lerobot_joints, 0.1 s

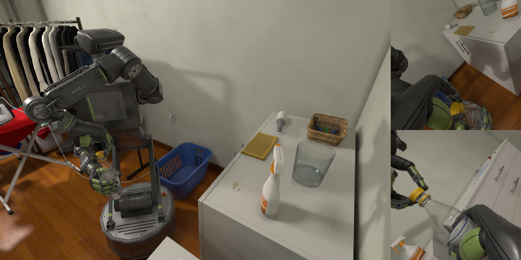R joints -9 0 -27 117 -150 14 -124, 424 60 44, 33 94 10, 94 -34 9, 22, tips 15 29 122, 20 71 124, 4 61 124, -13 63 120, -29 68 108. L joints 131 -9 -131 69 143 -110 172, 430 37 166, 0 1 -100, 51 -86 -1, 21, tips 15 -26 124, 23 -60 125, 7 -65 125, -10 -43 56, -22 -42 51. Torso joints 343. Camera 1033 276 562, -86 13 -49, 17 99 -3
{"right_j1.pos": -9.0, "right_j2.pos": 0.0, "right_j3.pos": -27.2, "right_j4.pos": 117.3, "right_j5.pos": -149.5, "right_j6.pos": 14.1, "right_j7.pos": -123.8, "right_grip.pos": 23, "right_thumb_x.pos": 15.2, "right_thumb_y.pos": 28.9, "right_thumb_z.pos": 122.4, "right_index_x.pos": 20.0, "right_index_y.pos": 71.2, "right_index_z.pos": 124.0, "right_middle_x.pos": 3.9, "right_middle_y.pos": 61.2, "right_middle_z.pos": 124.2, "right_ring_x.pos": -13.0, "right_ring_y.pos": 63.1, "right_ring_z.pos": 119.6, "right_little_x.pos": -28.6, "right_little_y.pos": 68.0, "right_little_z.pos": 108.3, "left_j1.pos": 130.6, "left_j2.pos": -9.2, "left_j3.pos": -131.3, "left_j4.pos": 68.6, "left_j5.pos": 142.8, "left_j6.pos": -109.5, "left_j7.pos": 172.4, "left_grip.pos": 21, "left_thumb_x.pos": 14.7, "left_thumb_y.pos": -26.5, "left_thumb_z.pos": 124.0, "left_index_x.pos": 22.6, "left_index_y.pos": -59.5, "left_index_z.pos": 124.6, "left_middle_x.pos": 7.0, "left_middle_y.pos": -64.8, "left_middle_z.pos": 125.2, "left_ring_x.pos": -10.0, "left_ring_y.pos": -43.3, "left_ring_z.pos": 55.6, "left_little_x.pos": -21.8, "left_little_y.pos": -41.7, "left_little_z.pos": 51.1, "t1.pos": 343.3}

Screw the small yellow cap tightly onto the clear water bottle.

{"right_j1.pos": -8.9, "right_j2.pos": 0.0, "right_j3.pos": -27.3, "right_j4.pos": 117.4, "right_j5.pos": -149.7, "right_j6.pos": 14.1, "right_j7.pos": -124.0, "right_grip.pos": 7, "right_thumb_x.pos": 17.8, "right_thumb_y.pos": 56.6, "right_thumb_z.pos": 112.6, "right_index_x.pos": 20.4, "right_index_y.pos": 55.5, "right_index_z.pos": 120.7, "right_middle_x.pos": 4.2, "right_middle_y.pos": 56.2, "right_middle_z.pos": 122.0, "right_ring_x.pos": -12.0, "right_ring_y.pos": 59.2, "right_ring_z.pos": 118.7, "right_little_x.pos": -28.0, "right_little_y.pos": 65.4, "right_little_z.pos": 107.9, "left_j1.pos": 130.4, "left_j2.pos": -9.0, "left_j3.pos": -131.5, "left_j4.pos": 69.1, "left_j5.pos": 142.6, "left_j6.pos": -108.7, "left_j7.pos": 172.5, "left_grip.pos": 6, "left_thumb_x.pos": 19.4, "left_thumb_y.pos": -67.7, "left_thumb_z.pos": 104.5, "left_index_x.pos": 20.1, "left_index_y.pos": -41.8, "left_index_z.pos": 117.5, "left_middle_x.pos": 5.3, "left_middle_y.pos": -43.4, "left_middle_z.pos": 114.9, "left_ring_x.pos": -10.2, "left_ring_y.pos": -43.6, "left_ring_z.pos": 55.3, "left_little_x.pos": -21.4, "left_little_y.pos": -41.6, "left_little_z.pos": 51.1, "t1.pos": 343.3}
